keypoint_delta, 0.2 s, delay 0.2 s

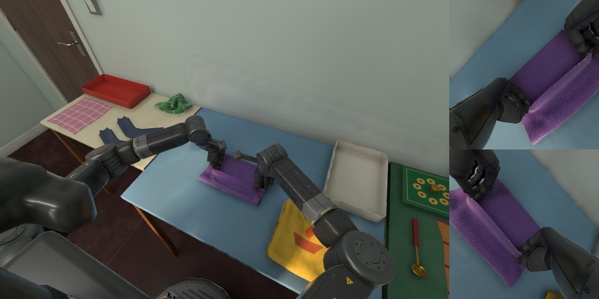R 86 699 430, -16 94 -31, 19 34 92, 0, tips 16 38 126, 22 53 126, 4 52 126, -13 47 122, -27 49 109. L -77 696 529, -16 93 -32, -60 -35 -72, 0, tips 16 -46 121, 21 -54 125, 4 -56 125, -13 -52 122, -27 -53 110. Base. Camera 725, -4 74 67, 100 5 0

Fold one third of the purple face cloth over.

R500498501502504506500500497t501521492i498488496m500496497r500503501l499503501 L500499499501501503501501503t501493496i500505497m500503498r500498500l500498500 B500500500
